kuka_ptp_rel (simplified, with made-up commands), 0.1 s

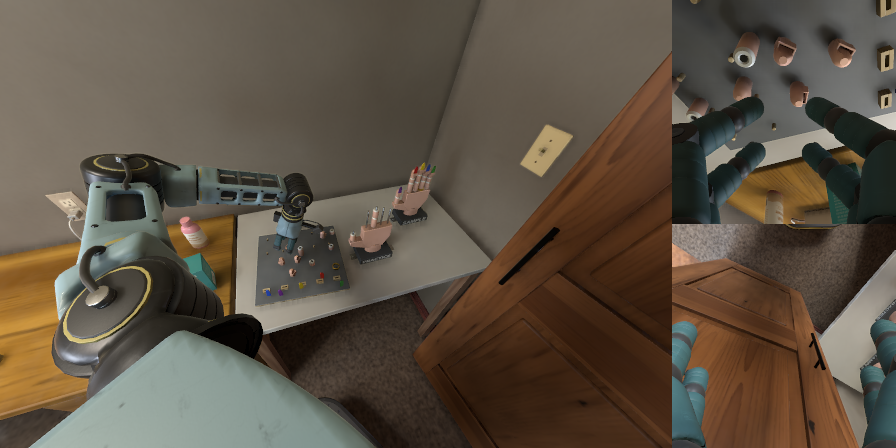R joints 160 25 -126 69 -34 115 126, 398 -189 605, 0 0 -100, 0 100 0, 112, tips 19 -66 131, 19 66 131, -19 66 131, -19 -66 131. L joints 97 83 -119 109 -106 83 -121, 366 455 106, -13 25 -96, -87 -49 0, 27, tips 19 22 131, 19 -21 131, -19 -21 131, -19 21 131. Torso joints 709. Base. Head 39 46. Camera 116 52 651, 54 44 -71, 63 -78 0

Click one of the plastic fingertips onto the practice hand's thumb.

R: PTP_REL {A1 -0.05, A2 -0.01, A3 -0.01, A4 -0.05, A5 -0.02, A6 0.00, A7 -0.04}
L: PTP_REL {A1 -1.06, A2 0.65, A3 -0.49, A4 -0.33, A5 -1.03, A6 -1.83, A7 -0.62}
L: GRIP(27.1)
